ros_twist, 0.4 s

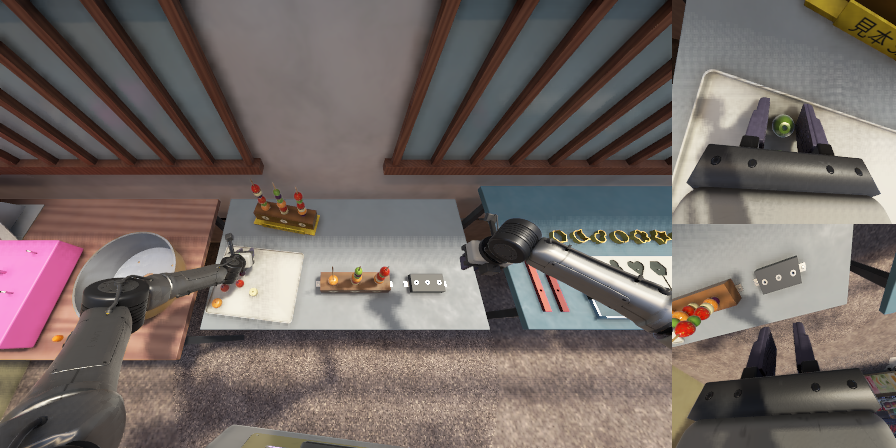R 436 -355 318, 0 0 -100, 0 -100 0, 24. L 485 414 27, 62 9 -78, 15 -99 0, 35. Base. Head 6 64. Camera 221 6 941, 43 4 -90, 10 -99 0

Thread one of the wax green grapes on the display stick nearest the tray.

right_twist: {linear: {x: 0.000, y: 0.000, z: 0.000}, angular: {x: 0.00, y: 0.00, z: 0.00}}
right_gripper: {position: 0.024}
left_twist: {linear: {x: 0.000, y: -0.001, z: 0.000}, angular: {x: 0.00, y: 0.00, z: 0.00}}
left_gripper: {position: 0.021}
cmd_vel: {linear: {x: 0.000, y: 0.000}, angular: {z: 0.000}}
head: {pan: 0.00, tilt: 0.00}
